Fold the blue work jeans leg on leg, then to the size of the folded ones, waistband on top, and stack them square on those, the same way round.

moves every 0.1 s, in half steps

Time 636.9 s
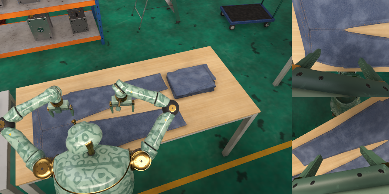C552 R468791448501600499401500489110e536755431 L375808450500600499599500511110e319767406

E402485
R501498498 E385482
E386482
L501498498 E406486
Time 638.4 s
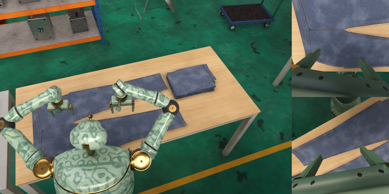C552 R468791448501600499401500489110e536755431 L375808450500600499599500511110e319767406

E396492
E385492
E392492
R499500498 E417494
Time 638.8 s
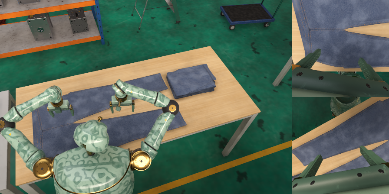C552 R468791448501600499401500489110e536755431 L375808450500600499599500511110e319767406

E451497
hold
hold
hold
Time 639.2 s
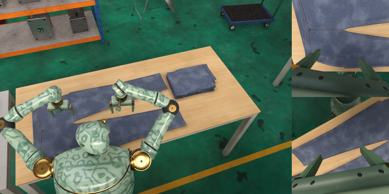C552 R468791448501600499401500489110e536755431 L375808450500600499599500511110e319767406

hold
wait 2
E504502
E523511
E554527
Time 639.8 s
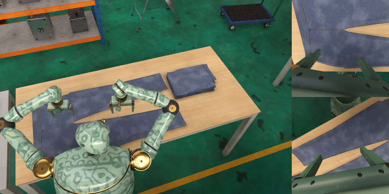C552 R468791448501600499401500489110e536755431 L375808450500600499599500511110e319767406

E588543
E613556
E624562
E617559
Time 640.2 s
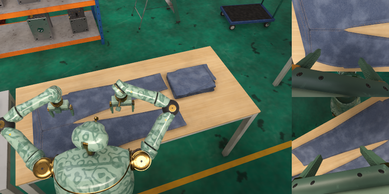C552 R468791448501600499401500489110e536755431 L375808450500600499599500511110e319767406

E594547
E559530
hold
hold
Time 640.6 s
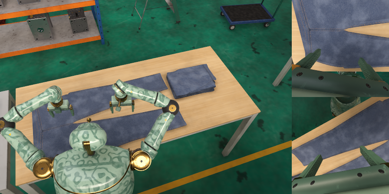C552 R468791448501600499401500489110e536755431 L375808450500600499599500511110e319767406

hold
hold
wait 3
R500488498e501486494 L500488498e501480492
R500472496502500500500e499466486 L500472496502500500500e506452483
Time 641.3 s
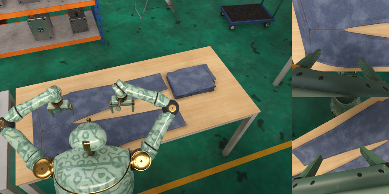C552 R468790448501600499401500489110e536754430 L375808450500600499599500511110e319765406

R501456492e498450480 L501454494e509434477
R501448494e496446479 L501446494e512432479
R500448500e494448481 L500448498e512436483
R500458502e496454485 L500458502e511446487
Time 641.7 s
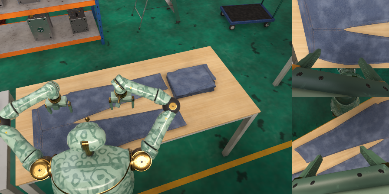C552 R468779447500600500401500489110e535743426 L375797449500600500599500511110e321750401

R500464502e497456488 L500464502e509450489
R500470502e497460490 L500470500e509454491
R500484502500500500500e499472494 L500486500498500500500e507468495
hold
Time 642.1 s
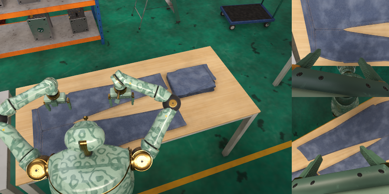C552 R468773448501600500401501489110e534734424 L375791449500600499599500511110e323741400

hold
hold
R500496498500500500500
L500496498
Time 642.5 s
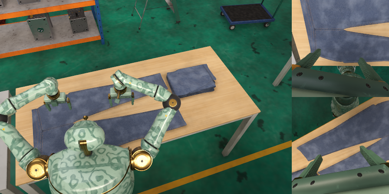C552 R468773448501600499401501489110e534734424 L375791450500600499599500511110e323741400

B501498502
B505494506
B509488512
B512483517
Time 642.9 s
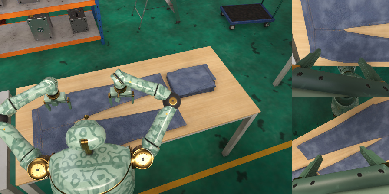C552 R468773451501600499401501487110e535734428 L375791451500600499599500513110e325741400

B516479522
B519475526
B521472529
B523470531
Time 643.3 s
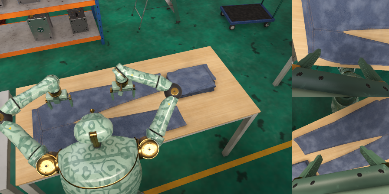C552 R469773462501600499402501479110e538734444 L377791455500600499598500521110e330741400

B525468533
B524469533
B523470531
B522471529
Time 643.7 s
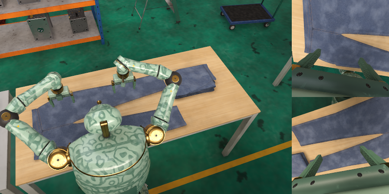C552 R470774475501600499404501471110e539734466 L378791460500600499596500529110e337741401

B520474527
B517478522
B513482518
B509487513
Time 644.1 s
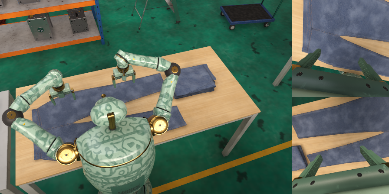C552 R469773488501600499407501463110e539734481 L379791465500600499593500537110e342741402

B505493507
hold
hold
hold
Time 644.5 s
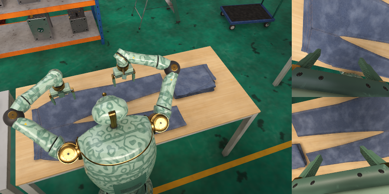C552 R469773489501600500408501462110e539734484 L379791465500600499592500538110e343741403

hold
hold
hold
hold
E493495
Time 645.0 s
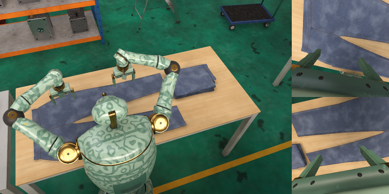C552 R469773489501600500408501462110e539734484 L379791465500600499592500538110e343741403

E471481
E439461
E411444
E399436
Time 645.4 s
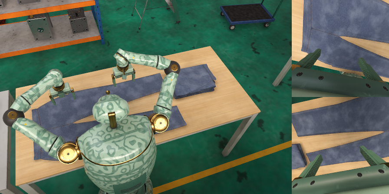C552 R469773489501600500408501462110e539734484 L379791465500600499592500538110e343741403

E408441
E436459
hold
hold
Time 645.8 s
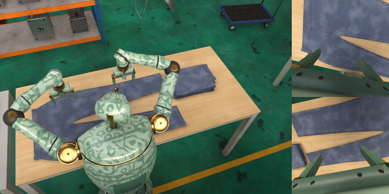C552 R469773489501600500408501462110e539734484 L379791465500600499592500538110e343741403

hold
hold
hold
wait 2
E513504
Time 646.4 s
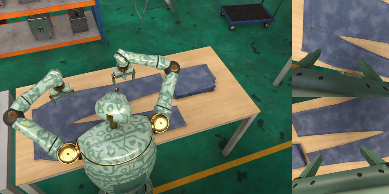C552 R469773489501600500408501462110e539734484 L379791465500600499592500538110e343741403

E539512
E570521
E591527
E593528
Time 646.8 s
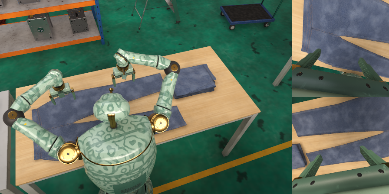C552 R469773489501600500408501462110e539734484 L379791465500600499592500538110e343741403

E573522
hold
hold
hold
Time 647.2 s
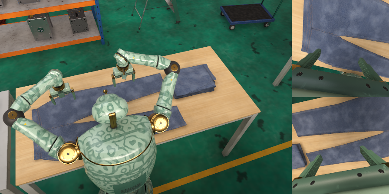C552 R469773489501600500408501462110e539734484 L379791465500600499592500538110e343741403

hold
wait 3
B501500500
B504500500
B509500500
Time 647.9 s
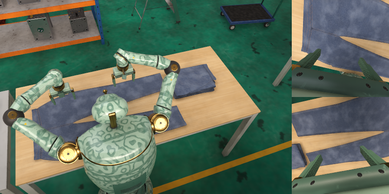C552 R469773489501600500408501462110e539734485 L379791465500600499592500538110e342741403

B514499500
B517499500
B520500500
B521500499
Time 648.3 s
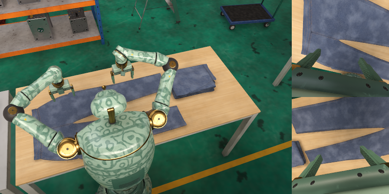C552 R466773497501600500408501462110e536734492 L376791473500600499593500538110e340741410

B521499499
B521499500
B519500500
B515500500
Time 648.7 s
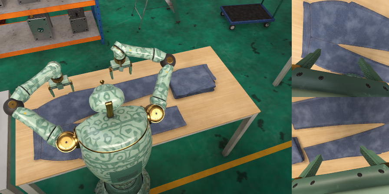C552 R463773505501600499408501462110e533734500 L373791481500600499593500538110e337741419

B510499500
B506500500
hold
hold
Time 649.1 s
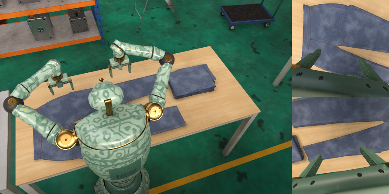C552 R462773508501600500408501462110e532734503 L372791484500600499593500538110e336741421

hold
hold
hold
hold
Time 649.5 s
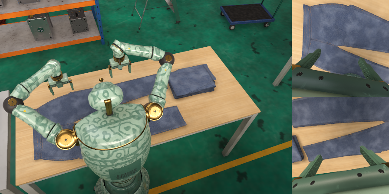C552 R462773508501600500408501462110e532734503 L372791484500600499593500538110e336741421

R509510510500508500500 L490508499500494500500
R520522522500516500495 L478516501500486500495
R531532534500522500500 L470524502500478500500
R538540543500526500497 L463530502500474500497
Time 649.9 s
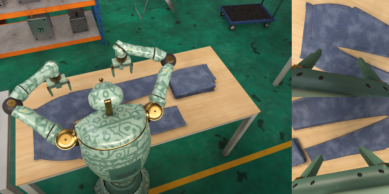C552 R466778512501600499404501472105e536737503 L368794484500600499588500547105e334743420

R543546549500530500500 L457534502500472500500
R544548551502532501497 L454536503500470500497
R544548551500534500500 L453538503500470500500
R543548549500534500496 L453536503502470501496
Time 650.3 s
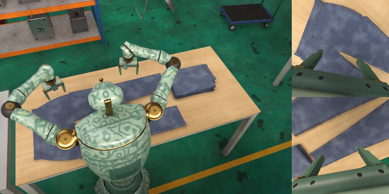C552 R475789524500600499400500496099e544745504 L358802485501600499576500565099e331747418

R544548549503532499500 L453536503501470503500
R544548551503532499497 L454536503499468502497
R544548551500532500500 L454536503500470500500
R544548551500534500496 L454536503502470501496
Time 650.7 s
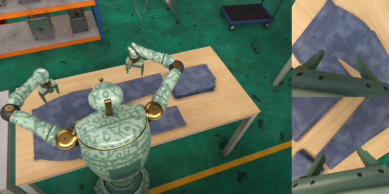C552 R485800535500600499402501521092e549752503 L348811486501600499558501581092e329751416

R544546549502534501500 L453534501502470501500
R544546549502532501497 L453536501500470500497
R544548551500532500500 L454536503500470500500
R546550552501532498496 L454536503501470503496
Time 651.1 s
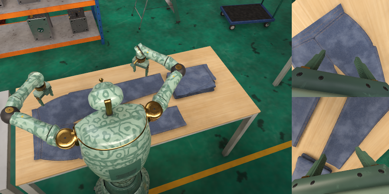C552 R494810546500600499411501545085e552758503 L337819487501600499538500593085e328756416

R544548551503532499500 L453536503501470503500
R543546549502532501497 L453536501500468500497
R544548551502534501500 L455536501500468500500
R544548551502534501496 L454536503501470503496
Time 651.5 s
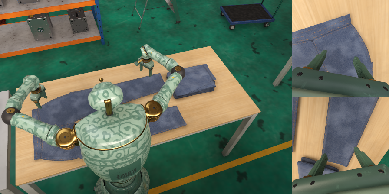C552 R503820556500600499423501564078e552764504 L328826488501600499517501599078e327759416

R544548551502532501500 L453536503502470501500
R542546550502532501497 L453534503502470501497
R542546550502532501500 L454536503499470502500
R542546550503532499497 L454536503499470502497
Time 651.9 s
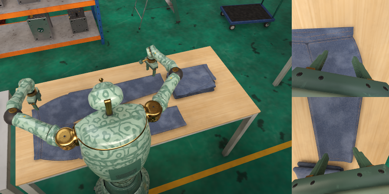C552 R514832569500600499444500583071e549769507 L316835489500600499491501600071e327764419

R540546550501532498500 L457534502502472501500
R537542545502530501500 L460530501502474501500
R531534538502524501500 L466526501502478501500
R522524529502516501500 L476518502502484501500
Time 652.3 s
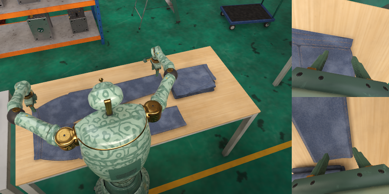C552 R521841578500600499462501593068e541775511 L308842489500600500473500596068e328768422

R510512514502508501500 L487508500499490502500
R501502503502502501497 L498502499499496502497
R500498500503500499497 L501498498502500501497
hold
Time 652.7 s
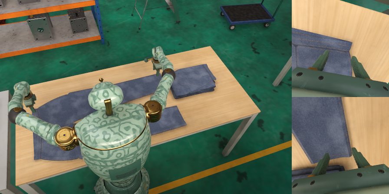C552 R523844581500600500467500595065e540777511 L306844490500600500467500594065e329769423

R498498499500500500500
R500498500
hold
hold
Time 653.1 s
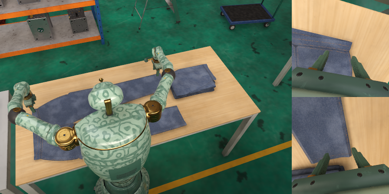C552 R523844581500600500467500595065e539777511 L306844490500600500467500594065e328769423

hold
hold
R501508503 L499508504
R502518507 L496518505
R502528511 L495528509
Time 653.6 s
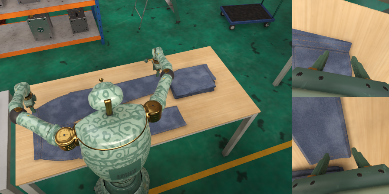C552 R524847582500600500467500595065e537778512 L305847491500600500467500594065e329770424

R504532514500500500497 L495534509500500500497
R502532511 L494532506
R502530507 L496530505
R503528503 L497528501
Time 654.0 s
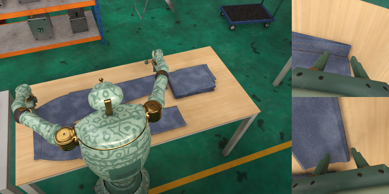C552 R524854585500600500468500595062e529783514 L304854492500600500467500594062e331775428

R502526501 L500524500
R500522500 L500520500
R501518498 L501518498
R500512500 L501514498
